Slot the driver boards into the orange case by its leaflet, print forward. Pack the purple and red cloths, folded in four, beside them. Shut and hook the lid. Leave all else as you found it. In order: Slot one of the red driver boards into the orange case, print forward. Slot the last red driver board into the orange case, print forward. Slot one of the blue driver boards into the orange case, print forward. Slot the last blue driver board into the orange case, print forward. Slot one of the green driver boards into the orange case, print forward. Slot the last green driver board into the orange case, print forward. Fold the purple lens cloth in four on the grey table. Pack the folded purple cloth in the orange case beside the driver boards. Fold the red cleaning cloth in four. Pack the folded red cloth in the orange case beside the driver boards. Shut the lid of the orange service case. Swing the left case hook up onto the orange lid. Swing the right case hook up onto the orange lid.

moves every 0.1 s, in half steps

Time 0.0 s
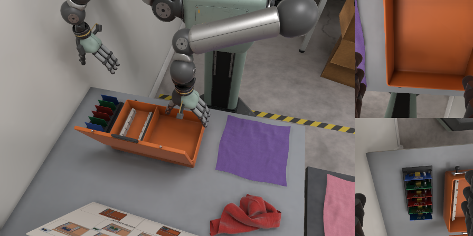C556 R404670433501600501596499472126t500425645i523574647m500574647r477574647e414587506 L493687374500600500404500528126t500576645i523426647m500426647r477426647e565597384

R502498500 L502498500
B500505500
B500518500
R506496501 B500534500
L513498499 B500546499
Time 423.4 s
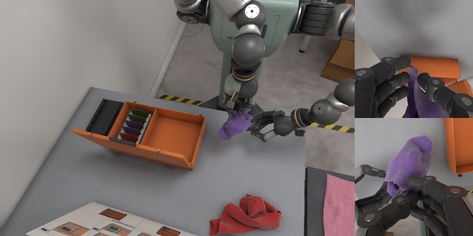C556 R534661364500600500409500542000t500497643i523501644m500512648r477500644e494571433 L554693360432571520471500404008t500513644i523487646m500488646r477488646e670625381

hold
hold
Lt500495498i500504499m500505499r500503499
hold
hold
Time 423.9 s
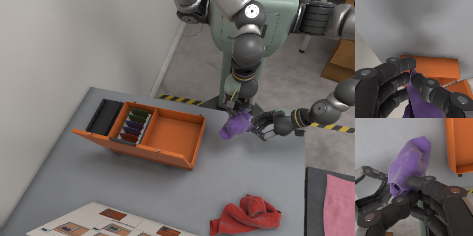C556 R534661364500600500409500542000t500497643i523501644m500512648r477500644e494571433 L554693360432571520471500404000t500506641i523494644m500489646r477494644e670625381

Lt500495498m500506498r500501500
Lr500501500
hold
Li500501500r500501500
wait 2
L504490501500500498500t500494498r500501500
L511482498499500496500
L517476496497500495500m500507498
L521474497497500493500i500501500r500501500
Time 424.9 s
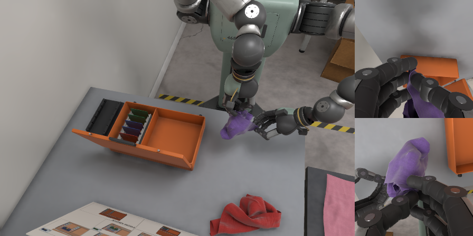C556 R534661364500600500409500542000t500497643i523501644m500512648r477500644e494571433 L557690359434572520471500404000t500505642i523495644m500489647r477496644e671624382

L524470495497500493500
L522470495497500493500m500508497
L519474496499500494500t500494497i500501500r500501500
L513480497499500494500
L506490499
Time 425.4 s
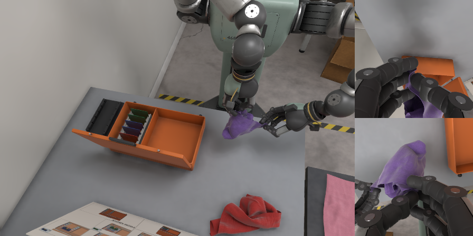C556 R534661364500600500409500542000t500497643i523501644m500512648r477500644e494571433 L562684357438576519471500404000t500505642i523496644m500489647r477497644e672620385

Lm500509497
hold
L500498502
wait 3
R500502502500502500500 L501492502
R500508502500504500500 L504484501499500498500
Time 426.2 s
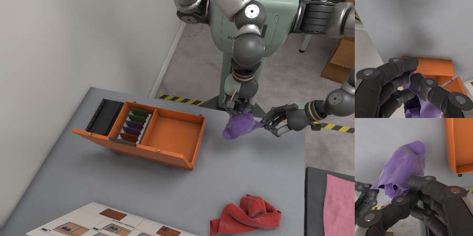C556 R534661363500600500409500542000t500497643i523501644m500512648r477500644e494572433 L563683357439577519471500404000t500505642i523496644m500489647r477497644e672620385

R501514502498506500500 L506476499497500495500
R501518502498506500500 L506470499497500495500
R501518502500508500500 L508466500499500494500e495476505
R501518502500508500500 L508466500499500494500e495474505
R501518502500508500500t500503498i500502500m500490496r500503501 L511466498497500493500
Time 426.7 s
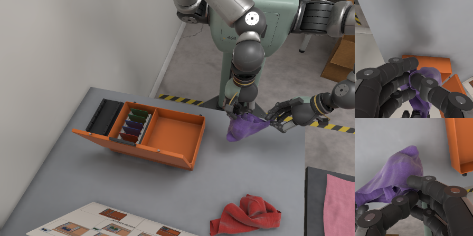C556 R535666363500600500412500548000t500497643i523501644m500512648r477500644e493573430 L565676356442580517471500404000t500505642i523496644m500489647r477497644e672615387

R501518502500508500500t500498501i500504502m500493498r500505502 L508468500
R501514502500506500500t500491502i500510502m500499498r500511502 L506472499499500496500
R501510502500504500500t500494502i500506502m500496498r500506502 L504480501499500496500
Rt500491502i500507501m500501499r500507501 L501488502
Rt500491501i500508501m500506500r500507501
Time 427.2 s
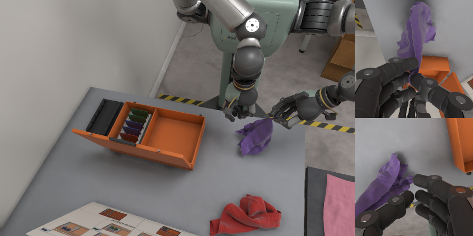C556 R535670363500600500415500552001t500490645i523508646m500509647r477508646e492575428 L567670356445582516471500404000t500505642i523496644m500489647r477497644e671612388

Rt500490500i500510500m500509500r500510500
Rt500491500i500509500m500509500r500509500
hold
hold
Rr500502500
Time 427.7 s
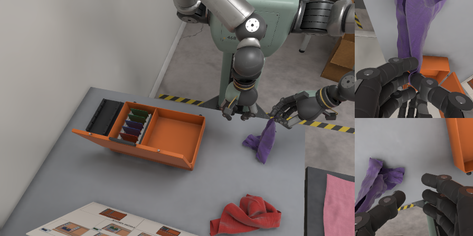C556 R535670363500600500415500552022t500479645i523519647m500519647r477519646e492575428 L567670356445582516471500404000t500505642i523496644m500489647r477497644e671612388

Rt500499500i500501500m500501500
Rt500496500i500504500m500504500r500504500
Rt500496500i500504500m500505500r500504500
Rm500504500
Ri500502500
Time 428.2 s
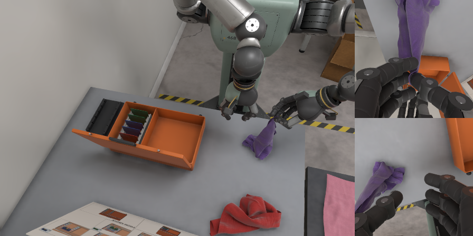C556 R535670363500600500415500552031t500475645i523523647m500524647r477523647e492575428 L567670356445582517471500404000t500505642i523496644m500489647r477497644e671612388

hold
Rt500499500i500501500r500501500
Rt500495500i500504500m500504500r500504500
Rr500504500
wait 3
Ri500501500m500501500r500501500
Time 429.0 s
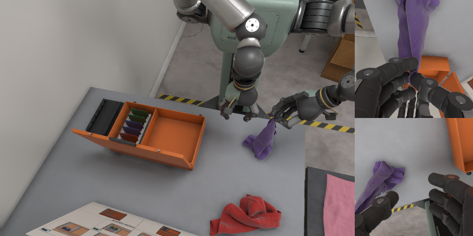C556 R535670363500600500415500552040t500470645i523528647m500528647r477528647e492575428 L567670356445582516471500404000t500505642i523496644m500489647r477497644e671612388

R495498503499504498500t500497500i500503500m500503500r500503500 L500496502
R491498504499506498500 L500494502
R485500505499510496500 L500488502
R480500506500516492500 L501484502499500498500
R474502506501524488500i500501500r500501500 L503480503
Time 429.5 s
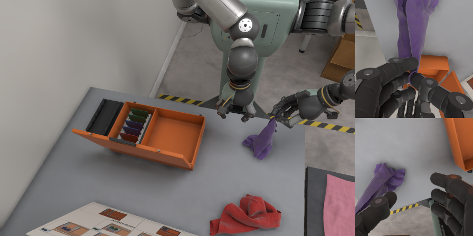C556 R533670364504600500419503559045t500468645i523530647m500531647r477530647e487576428 L568668356445582516471500404000t500505642i523496644m500489647r477497644e671611388

R470502507501528488500 L501476502499500498500
R469504509501530486500 L504472501
R472506508499532485500 L506470501499500496500
R476508507499532485500 L504470501
R480508508500532484500 L504470501499500496500
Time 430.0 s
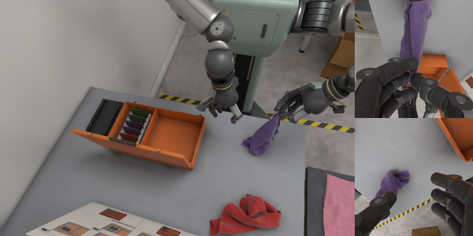C556 R526672365516599497440512579045t500468645i523531647m500531647r477531647e470580430 L569661355447584515472500404000t500505642i523496644m500489647r477497644e670608389

R486508505500532484500 L504470501
R491510504502532484500 L503470503
R495512505504530482500e456528504 L504470501499500498500e490478506
R497512503507528479500e454532504 L506472501499500496500
R501514502508526475500e453540499 L503472503
